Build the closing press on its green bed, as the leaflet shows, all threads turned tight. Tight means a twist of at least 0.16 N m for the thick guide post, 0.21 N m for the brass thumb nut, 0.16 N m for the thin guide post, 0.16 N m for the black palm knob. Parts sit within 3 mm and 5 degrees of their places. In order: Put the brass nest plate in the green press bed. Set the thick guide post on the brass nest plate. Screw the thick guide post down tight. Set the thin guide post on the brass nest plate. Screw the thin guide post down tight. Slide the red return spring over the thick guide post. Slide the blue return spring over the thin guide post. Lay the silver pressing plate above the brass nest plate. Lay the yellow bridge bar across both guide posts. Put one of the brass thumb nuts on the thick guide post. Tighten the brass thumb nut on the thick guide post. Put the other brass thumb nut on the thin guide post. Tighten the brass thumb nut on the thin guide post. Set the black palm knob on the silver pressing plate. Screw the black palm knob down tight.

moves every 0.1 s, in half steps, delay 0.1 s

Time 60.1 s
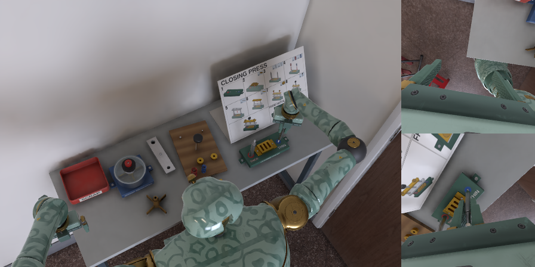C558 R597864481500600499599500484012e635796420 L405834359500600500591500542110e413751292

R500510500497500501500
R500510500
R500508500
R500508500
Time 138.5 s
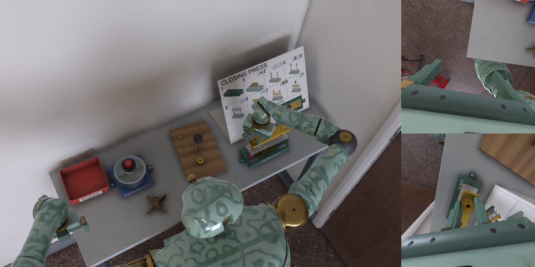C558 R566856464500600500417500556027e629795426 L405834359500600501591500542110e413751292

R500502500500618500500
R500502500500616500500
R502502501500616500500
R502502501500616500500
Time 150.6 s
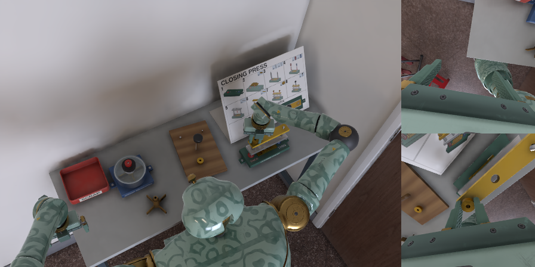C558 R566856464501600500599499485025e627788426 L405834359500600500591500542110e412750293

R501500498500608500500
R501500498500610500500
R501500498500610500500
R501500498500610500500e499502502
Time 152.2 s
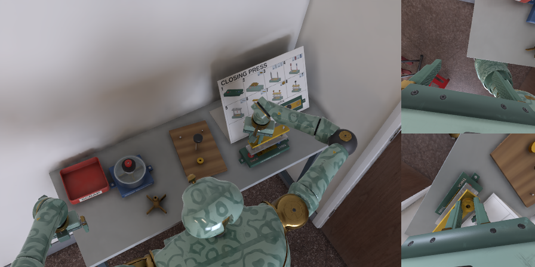C558 R566857464501600500407500537025e628795427 L405834359500600501591500542110e413750292

R502500501500610500500
R500500500501610498500
R502500501501610498500
R502500501500612500500
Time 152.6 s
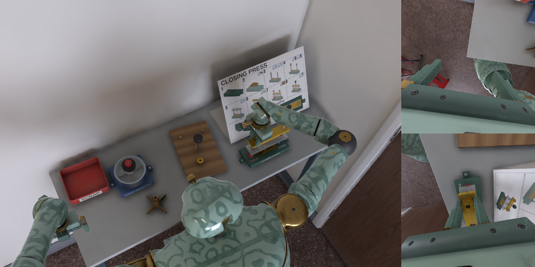C558 R566857464501600500456500590025e628796427 L405834359500600501591500542110e413751292

R503500499500612500500
R503500499500610500500e500502500
R503500499498610499500
R503500499500602500500
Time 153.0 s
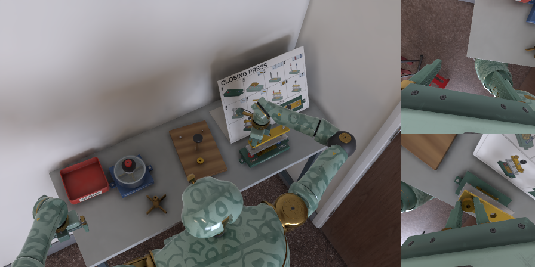C558 R566857464500600500538500592025e629797426 L405834359500600500591500542110e413751292

R503500499500564500500
hold
R503500499500504500500
hold
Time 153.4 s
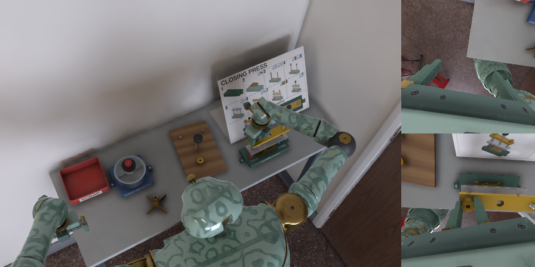C558 R566857464500600500571500571025e629798427 L405834359500600501591500542110e413751292

hold
R503500499500500500515
hold
hold
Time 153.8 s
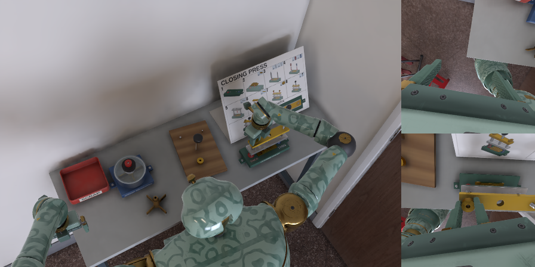C558 R567857464500600500571500570040e629799426 L405834359500600500591500542110e413751292

hold
R498498499500490500500
R498498499500452500500
R500500500500412500500
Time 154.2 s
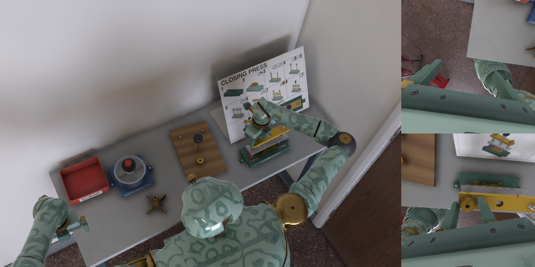C558 R567857464500600500565500576040e629798426 L405834359500600500591500542110e413751292

R500500500500392500500e497486501
R500498500500390500500
R500498500500390500500
R501500498500390500500
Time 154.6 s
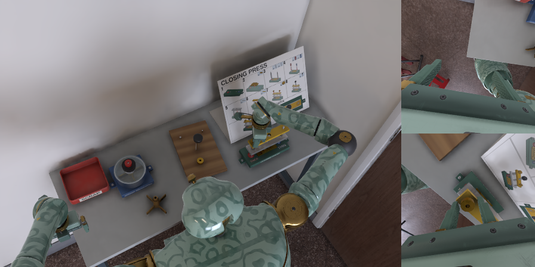C558 R567857464500600500491500600040e629796427 L405834359500600501591500542110e413750293

R500500500500388500500
R500498500500388500500
R501498498500390500500
R501500498500390500500e500490500
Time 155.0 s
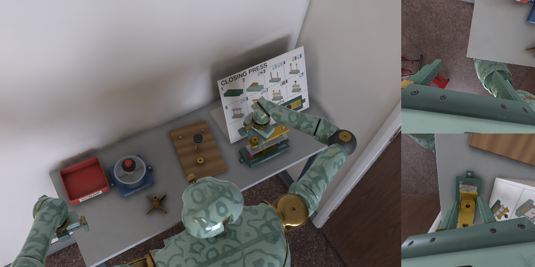C558 R567857464501600500414501550040e628795427 L405834359500600501591500542110e413750293

R500500500500390500500
R498498499500390500500
R500498500500390500500
R501498498500390500500e501488498
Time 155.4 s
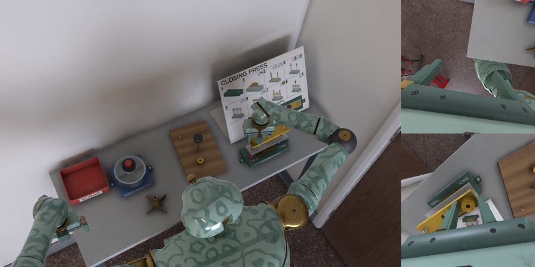C558 R566857464501600500405501469040e628794427 L405834359500600501591500542110e413751292

R501498498499390502500
R500500500499390502500
R500500500500390500500
R500498500500388500500
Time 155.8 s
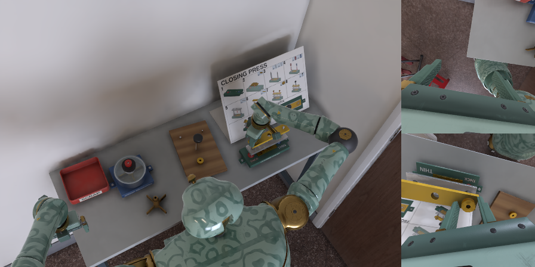C558 R566857464501600500460500408040e628792427 L405834359500600500591500542110e413750293

R501498498500388500500e500488500
R501500498500390500500
R500500500500390500500
R500500500500390500500
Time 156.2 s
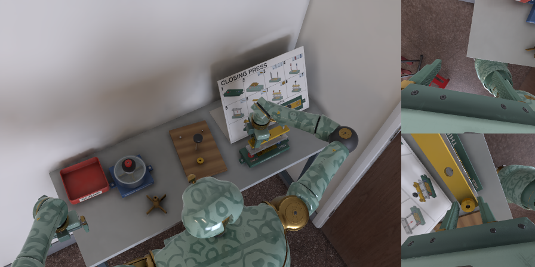C558 R567857464501600500533500406040e628790427 L405834359500600501591500542110e413750292

R500498500500390500500
R501498498500390500500e497488501 Le500500500
R501500498498390499500
R500498500498398499500
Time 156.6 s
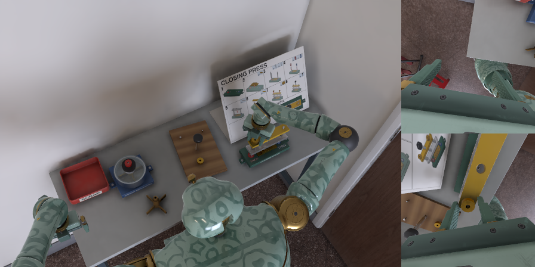C558 R567857464501600500592499462040e627789426 L405834359500600501591500542110e413750292

R500498500500436500500
R500500500500478500500
hold
hold
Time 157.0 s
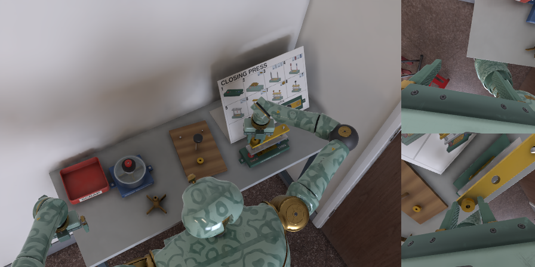C558 R566857464501600500600499500040e627788427 L405834359500600501591500542110e413750292

R501498498500500500460
hold
hold
hold
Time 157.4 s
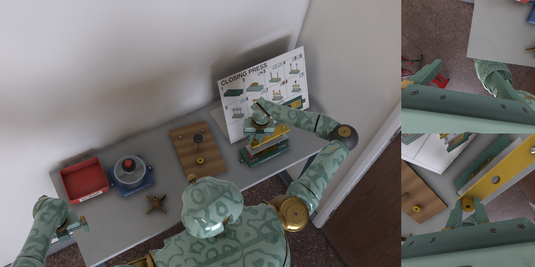C558 R566857464501600500600499500025e627788427 L405834359500600500591500542110e413750292

R500500500500508500500
R500500500500548500500
R501500498500590500500
R501500498502606501500
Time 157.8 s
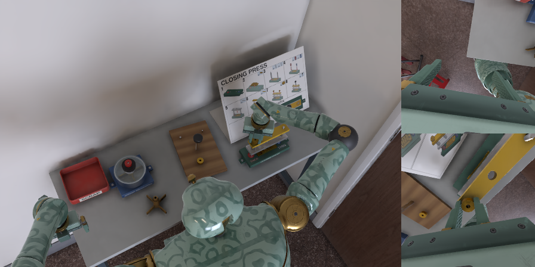C558 R566857464501600500597499475025e627788427 L405834359500600501591500542110e413750292

R501500498500610500500e504506500
R501500498500610500500
R501500498500610500500
R500500500500610500500
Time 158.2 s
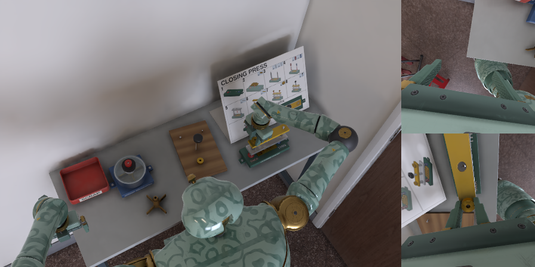C558 R566857464501600499537499407025e628790427 L405834359500600500591500542110e413750292

R501500498500612500500e503502499
R501500498500612500500
R501500498501610498500
R501500498501610498500
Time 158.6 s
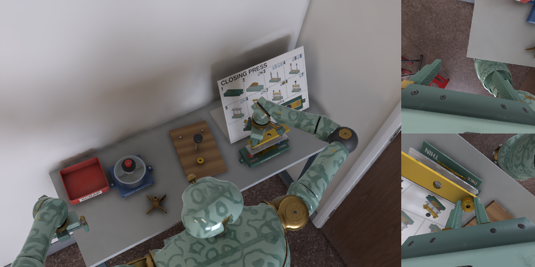C558 R566857464500600500464500407025e628791427 L405834359500600500591500542110e413750292

R501500498500610500500
R501500498500610500500
R501500498501610498500
R501500498501610498500e496500503
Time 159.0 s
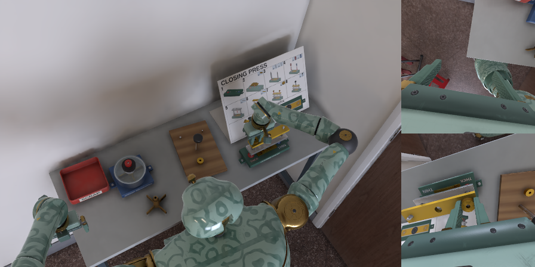C558 R566857464500600500403500474025e628794426 L405834359500600500591500542110e413750292

R501500498500612500500
R501500498500612500500
R501500498498610499500
R501500498498610499500
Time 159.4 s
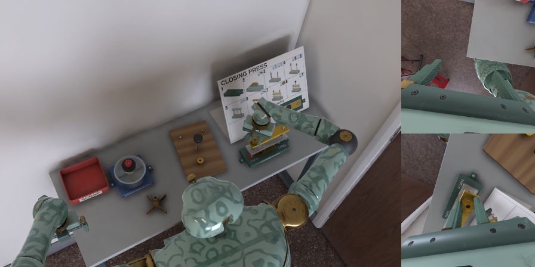C558 R566857464500600500417500556025e629795426 L405834359500600500591500542110e413750293

R501500498500610500500
R501500498498610499500e499502502
R501500498498612499500
R501500498498612499500
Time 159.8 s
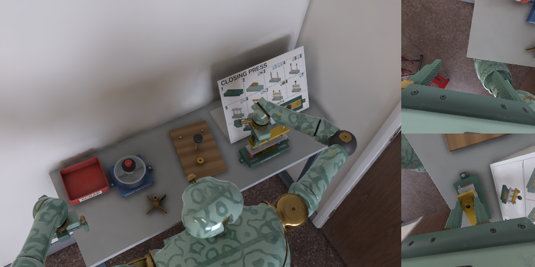C558 R566857464500600500476500597025e629796426 L405834359500600501591500542110e413750293

R501500498498610499500
R501500498498610499500
R501500498500602500500
R501500498500564500500
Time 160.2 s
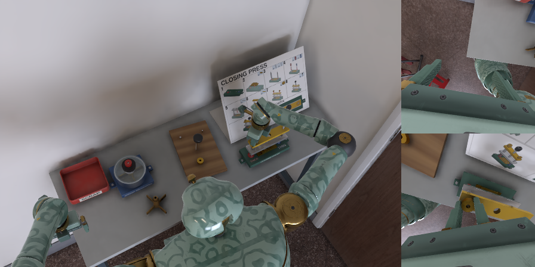C558 R566857464501600501563499577025e629799427 L405834359500600500591500542110e413750292

hold
R501500498498504499500
hold
hold
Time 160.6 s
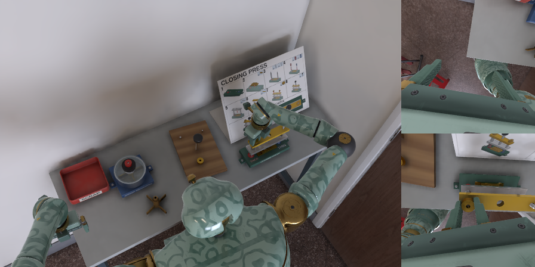C558 R566857464501600500571499570025e629799427 L405834359500600500591500542110e413750292

R501500498500500500515
hold
hold
hold
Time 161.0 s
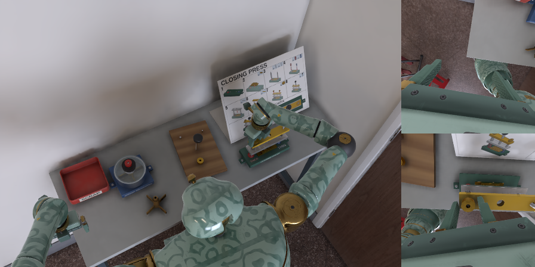C558 R567857464501600500571499570040e629799427 L405834359500600500591500542110e413750292

R500498500500492500500
R500498500500450500500e500490500
R500500500500408500500
R500500500500390500500
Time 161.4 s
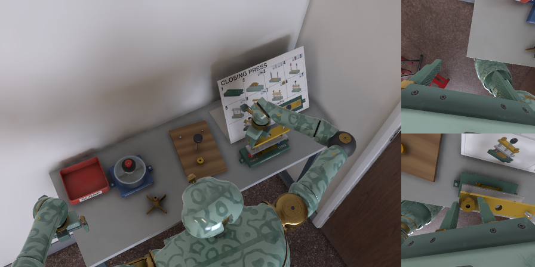C558 R566857464501600500541499591040e629798427 L405834359500600501591500542110e413751292

R500498500500386500500
R501498498498386499500
R501500498498386499500e497484501
R501500498500386500500
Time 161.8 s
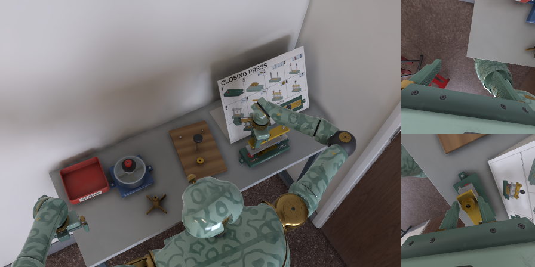C558 R567857464501600500467501594040e629797427 L405834359500600500591500542110e413751292

R500498500502386501500
R500500500500386500500
R500500500500386500500
R500498500500386500500
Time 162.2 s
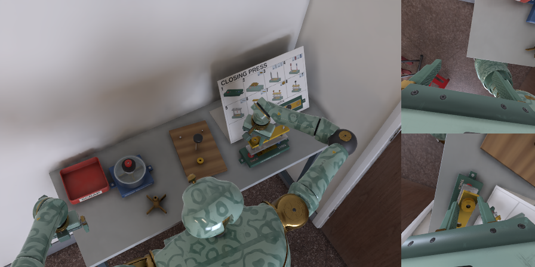C558 R566857464501600500406501535040e628795427 L405834359500600500591500542110e413750293

R501498498500386500500
R501498498500386500500e500488500
R500500500500386500500
R500498500500386500500
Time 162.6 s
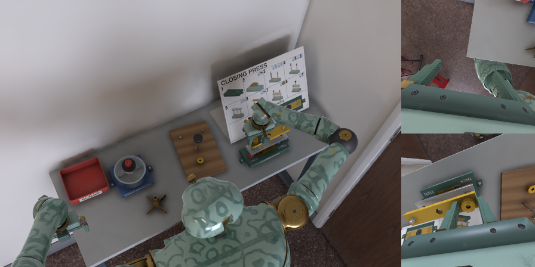C558 R566857464501600500419501442040e628793427 L405834359500600500591500542110e413751292

R500498500500386500500
R501500498500386500500
R501500498500394500500e497490501
R500498500500434500500
